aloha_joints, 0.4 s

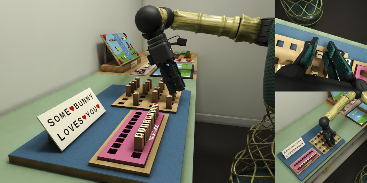R joints 99 28 84 102 -58 -84 -84, 628 56 847, -39 18 -90, 42 91 0, 26. Torso joints 462. Camera 866 703 1036, -16 -94 -30, -99 16 1
[1.720, 0.487, 1.473, 1.772, -1.009, -1.465, -1.464, 0.23, 0.462]

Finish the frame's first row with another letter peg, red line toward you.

[1.720, 0.488, 1.473, 1.771, -1.008, -1.465, -1.465, 0.07, 0.462]
